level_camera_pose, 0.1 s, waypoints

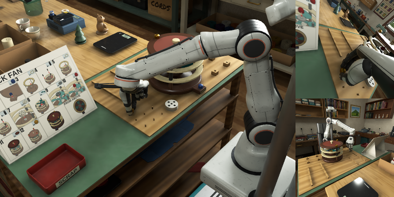R -100 853 1008, 0 100 -1, 6 0 100, 18, tips 22 47 176, 33 87 177, 9 86 177, -15 61 80, -31 60 72. Base. Camera 883, -2 62 78, 100 3 0
R475713502500600499506500600018t500500500i500500500m500500500r500500500l500500500 B500500500

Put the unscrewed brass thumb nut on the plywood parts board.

R475713502500600500505500600025t500497500i500503500m500504500r500500499l501499501
